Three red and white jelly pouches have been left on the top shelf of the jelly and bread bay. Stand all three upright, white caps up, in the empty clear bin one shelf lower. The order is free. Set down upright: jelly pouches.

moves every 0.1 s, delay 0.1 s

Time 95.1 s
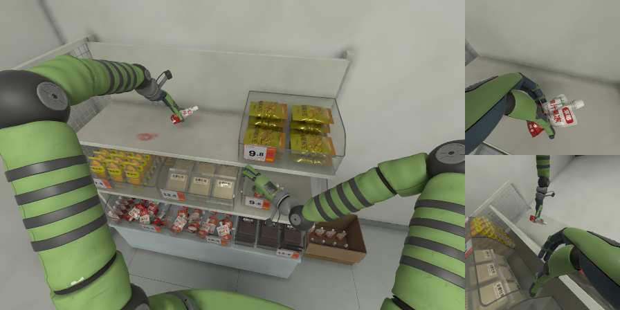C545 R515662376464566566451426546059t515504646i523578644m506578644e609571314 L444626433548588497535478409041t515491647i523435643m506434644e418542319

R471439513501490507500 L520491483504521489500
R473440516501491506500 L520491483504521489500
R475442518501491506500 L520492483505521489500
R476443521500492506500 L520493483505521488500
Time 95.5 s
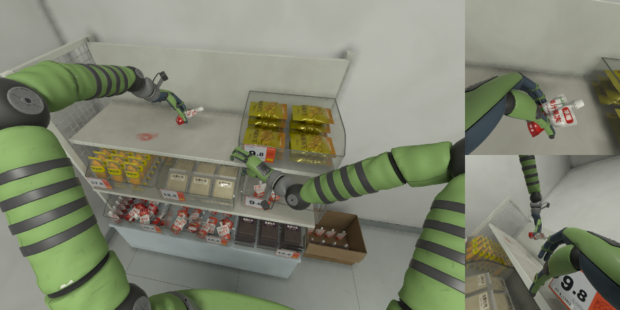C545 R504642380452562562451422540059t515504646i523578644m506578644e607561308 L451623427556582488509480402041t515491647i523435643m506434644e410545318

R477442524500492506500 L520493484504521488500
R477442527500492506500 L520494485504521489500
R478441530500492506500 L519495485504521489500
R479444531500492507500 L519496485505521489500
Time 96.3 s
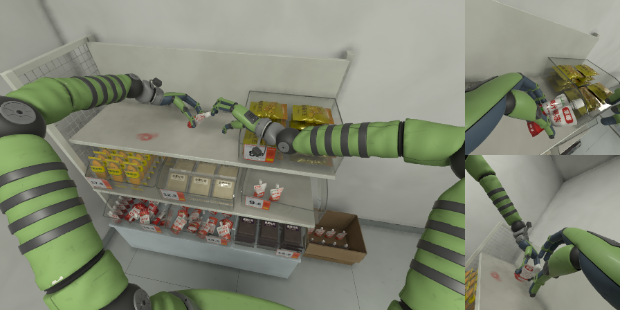C545 R488605398433555551456416532059t515504646i523578644m506578644e606560308 L464619417564569466458494409041t515491647i523435643m506434644e399556323

L510498493502512494500
L506499495501508496500
R500498499501500501500
hold
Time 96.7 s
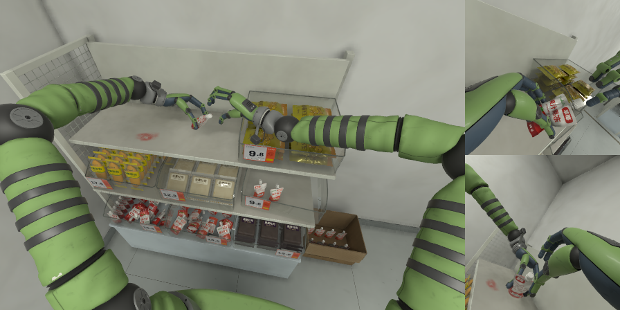C545 R486599401431554549456416531059t515504646i523578644m506578644e606562309 L468619414564565458445501417041t515491647i523435643m506434644e397561327

hold
R501499498
hold
hold
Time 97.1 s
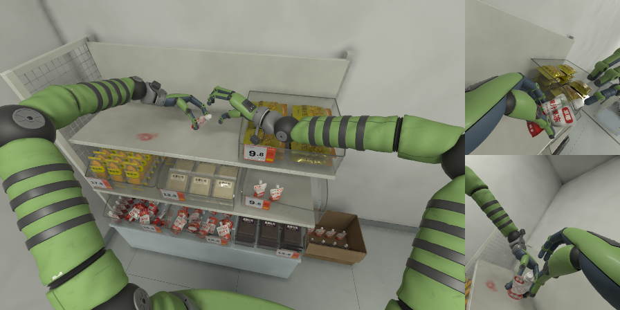C545 R486599401431553549457415530059t515504646i523578644m506578644e606562310 L468619414564564457443501418041t515491647i523435643m506434644e397562327

hold
R501499498 L502498499
R501499497 L503498498
hold
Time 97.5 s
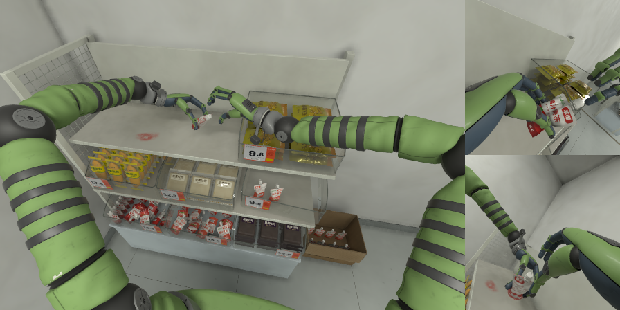C545 R486599401431553549457415530059t515504646i523578644m506578644e606562310 L468619414564564457443501418041t515491647i523435643m506434644e397562327

L502499498
hold
hold
hold
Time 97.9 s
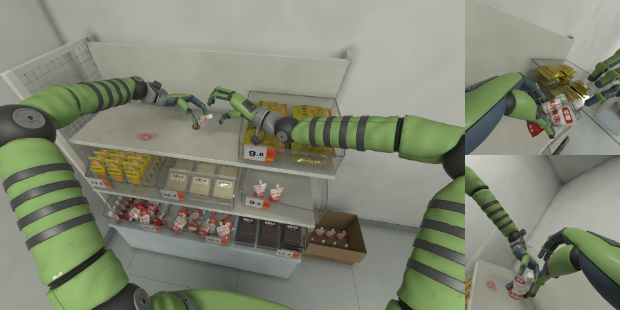C545 R486599401431553549457415530059t515504646i523578644m506578644e606562309 L468619414564564457443501418041t515491647i523435643m506434644e397562327

hold
hold
hold
hold
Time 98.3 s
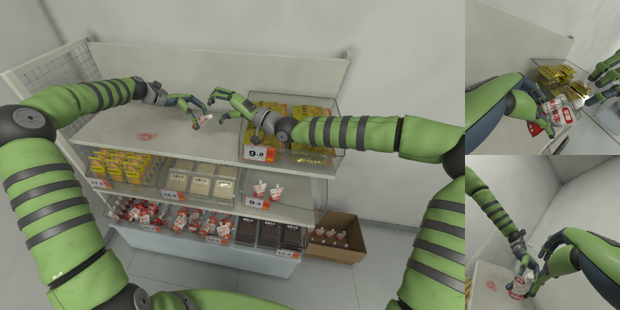C545 R486599401431553549457415530059t515504646i523578644m506578644e606562309 L468619413564564457443501418041t515491647i523435643m506434644e397562327

R495506501502501501500t500504500i500496500m500496500
R489513504504502501500t500505501i500495500m500495500
R482520507505503502500t500505501i500495500m500495500
R479523510506503501500t500505500i500494500m500495500
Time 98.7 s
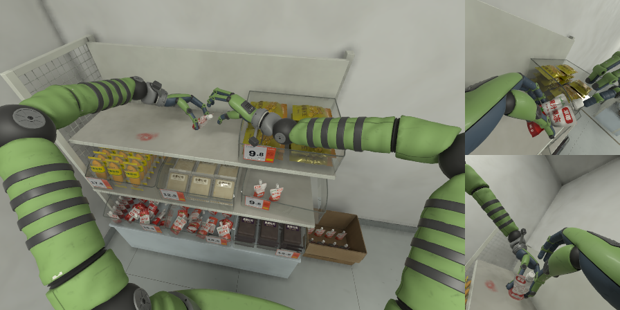C545 R484601401431552550457414529052t515508646i523574644m506574644e605563311 L468619414564564457443501418041t515491647i523435643m506434644e397562327

R479524511505502501500i500495500m500495500
R481523512t500504500i500494500m500495500
R485520511502501501500t500505500i500494500m500495500
R487515508t500505500i500494500m500495500 Lt500496500
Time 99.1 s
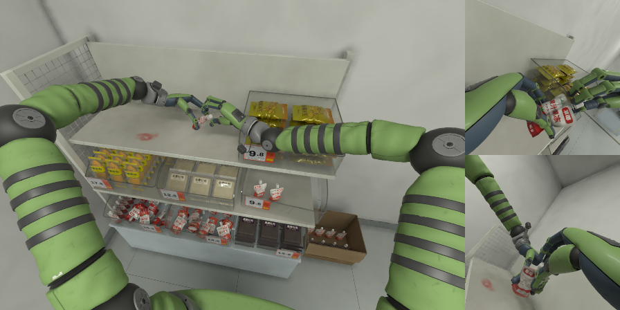C545 R478609406432548555459412526039t515514646i523568644m506568644e598568318 L468619414564564457443501418041t515491647i523435643m506434644e397562327

R493509505t500505500i500494500m500495500
Rt500505500i500494500m500495500
Rt500505500i500494500m500495500 Lt500496500i500503499m500503499
Rt499505500i500494500m500495500
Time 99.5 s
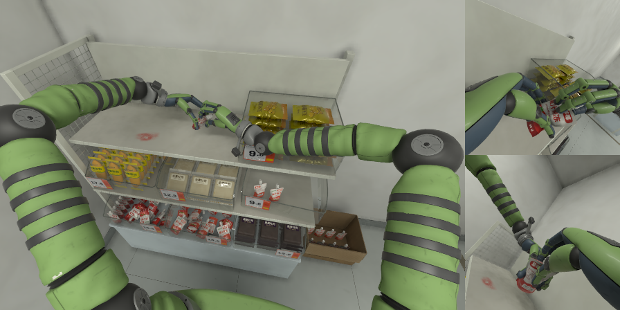C545 R474613408432547556460412525025t515520647i523559644m506561644e595572322 L468619413564564457443501418040t515490646i523435643m506434644e397562327

Rt499505500i500494500m500495500 Lt500496501i500504500
R500499498t500505500i500494500m500495500
Rt500505500i500493499m500495500 Lt500496501
Rt500505500i500493499m500495500
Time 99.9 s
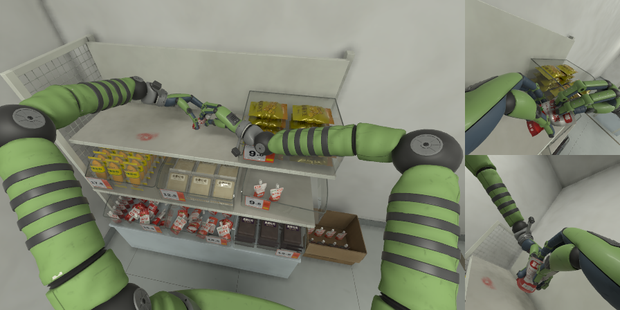C545 R474613408432547556460412525016t515524647i523553645m506555644e595572322 L468619413564564457443501418038t515489647i523437644m507435644e397562327

Rt500501500i500493499m500495500
Ri499493499m500494500
Ri499492499m500494499
Rt500501500i499497499m500494499
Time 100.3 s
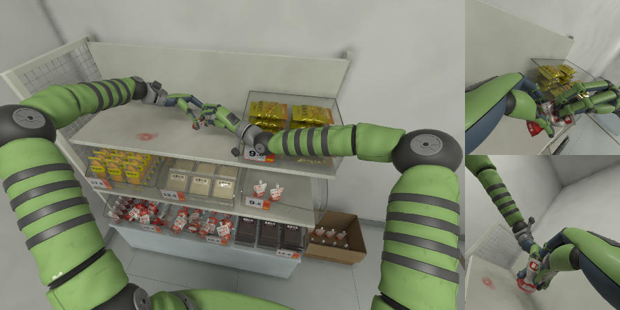C545 R474613408432547556460412525011t515523647i524547645m506550644e595572322 L468619413564564457443501418038t514489647i523437644m507435644e397562327

Rt500501500i499499499m500494499
Rt500501500m500494499
Rt500501500i499497499m500499499
Rt500505500i499495498m500499498 Lt500502500i500496500m500496500
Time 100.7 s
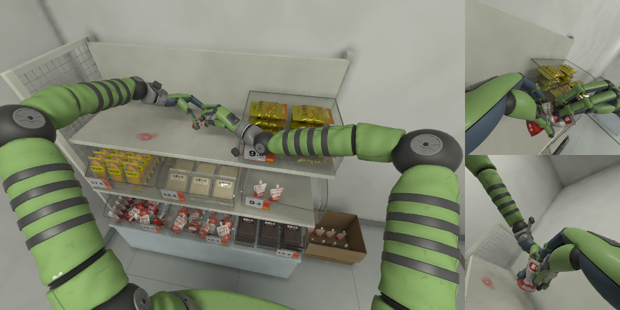C545 R474613408432547556460412525010t515521647i524547645m506546645e595572322 L468619413564564457443501418038t514489647i523437644m507435644e397562327

Ri499495498 Lt500514498i500481501m500482501
Lt501521497i500472500m499477501
Lt501519496i500477499m499480499
Rm500498499 Lt500511498m500487499
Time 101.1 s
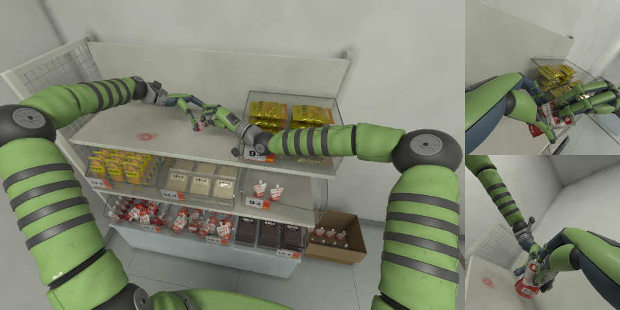C545 R474613408432547556460412525008t515522647i523544644m506546644e595572322 L468619413564564457443501418069t515502645i523418645m506418645e397562327

Ri499497499 Lt500504499m500494499
hold
L500499499
L495494502
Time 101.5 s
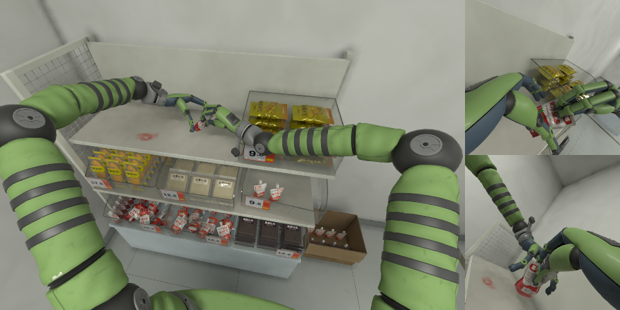C545 R474613408432547556460412525008t515522647i523544644m507546643e595572322 L468619413564564457443501418092t515513643i523406644m506406644e397562327

R502499498 L487489506
R505503491499501498500 L478482509501499502500
R510508482498501496500 L470478510502498503500
R516514469496502493500 L465475507503496507500
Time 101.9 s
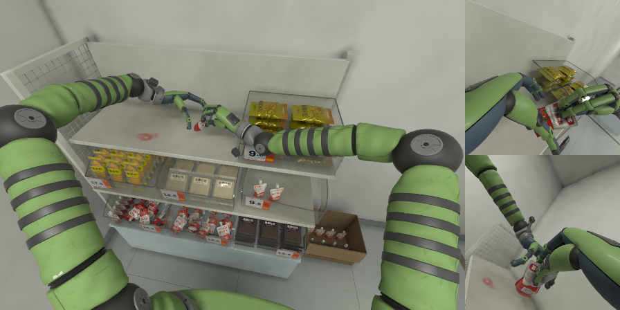C545 R474613408432547556460412525008t515522647i523544644m507546643e595571322 L465616415564565458444501417092t515513643i523406644m506406644e397562327

R522520459495502491500 L462476503504495510500
R527525453495503491500 L464479498506494514500
R531528450496503491500 L466483494506493516500
R534530451497503492500 L469484492507492517500
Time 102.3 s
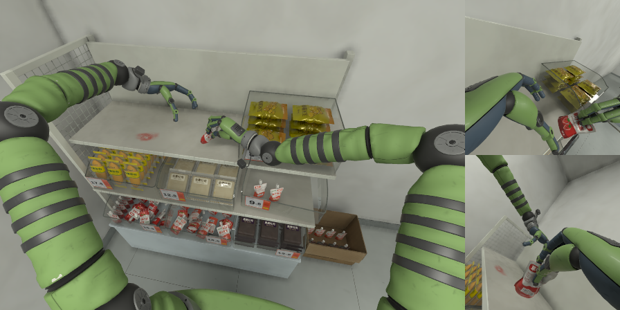C545 R481620396438556555453417531008t515522647i523544644m507546643e598563315 L452609418559572464448499415092t515513643i523406644m506406644e398558323

R537531453498503493500 L470486491507492517500
R539531457499503494500 L472487491507492516500
R541531461500503495500 L474489491506493515500
R544531465501504495500 L478490493505494512500
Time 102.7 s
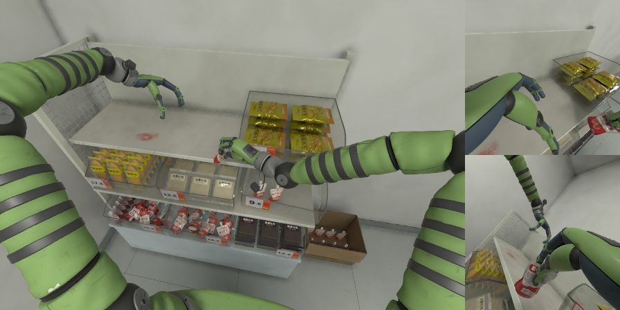C545 R493631381445562556447422534008t515522647i523544644m507546643e603557307 L441606416547585475457497410092t515513643i523406644m506406644e400548314

R547531469502504496500 L484492494503496509500
R551532474502504496500 L491495496502498506500
R554532479502504495500e529510486 L496497497501499503500
R557532484502504495500
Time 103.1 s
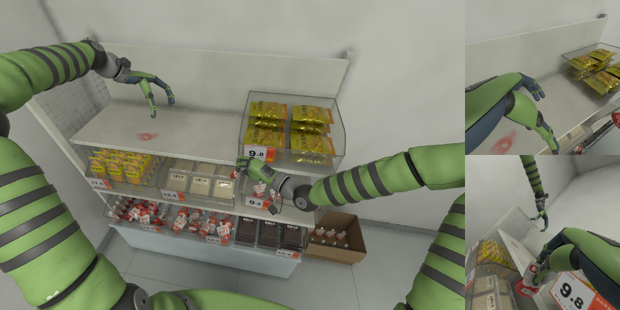C545 R509642371451564559445424535008t515522647i523544644m507546643e610557302 L434603415537591481462496408092t515513643i523406644m506406644e401543308

R558531487502504495500
R559530490502505495500
R559530492502505495500
R559530494502505494500
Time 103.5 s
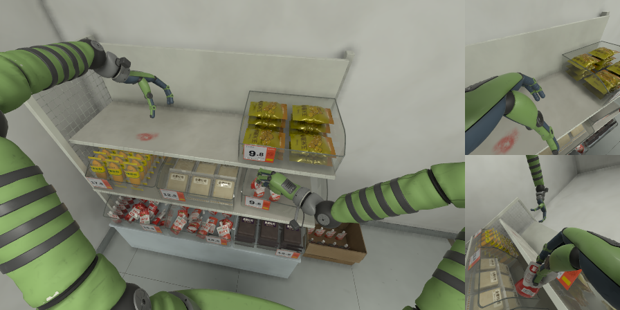C545 R528653367457565563443427536008t515522647i523544644m507546643e620561297 L433603415537591481463496407092t515513643i523406644m506406644e401543308

R559530494502505494500
R557528494502505495500
R552525493502505495500
R542520494501504496500
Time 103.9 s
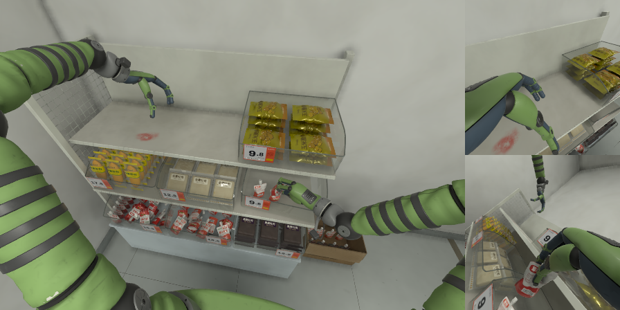C545 R548663365465566567440429538008t515522647i523544644m507546643e628565292 L433603415537591481462496407092t515513643i523406644m506406644e401543308

R531515495501503497500
R519509496
hold
hold
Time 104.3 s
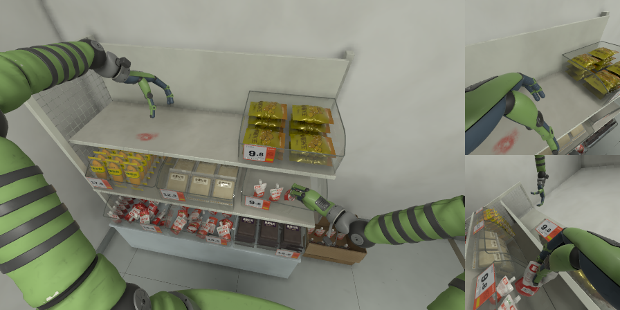C545 R560669364470566569439431539007t515522647i523544644m507546643e633568289 L433603415537591481462496407092t515513643i523406644m506406644e401543308

hold
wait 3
R499499500 L499499499
hold
R499499500
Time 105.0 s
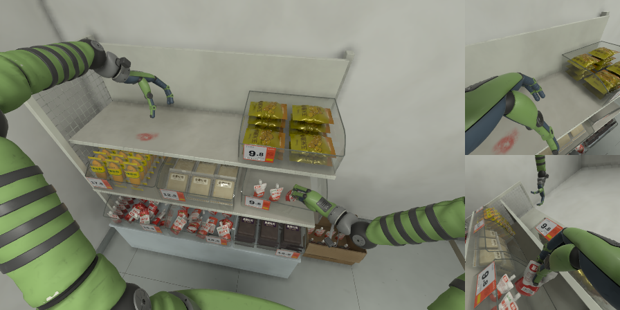C545 R561669364471566569439431540007t515522647i523544644m507546643e633568288 L433603415537591481462496407092t515513643i523406644m506406644e401543308

hold
hold
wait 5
R502507506501502499500
R505516515502505499500
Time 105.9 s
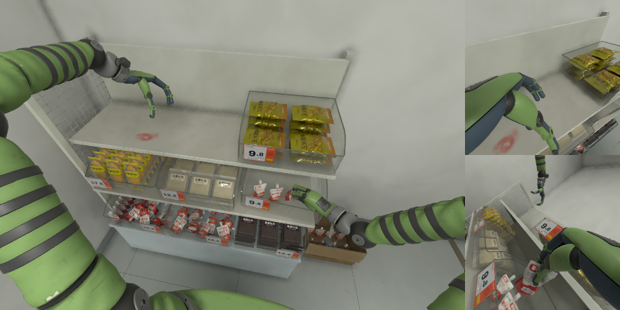C545 R561669364471566569439431540007t515522647i523544644m507546643e633568289 L433603415537591481462496407092t515513643i523406644m506406644e401543308

R508528526502509499500
R511535534502511499500
R512539537501513499500
R512539537499514498500
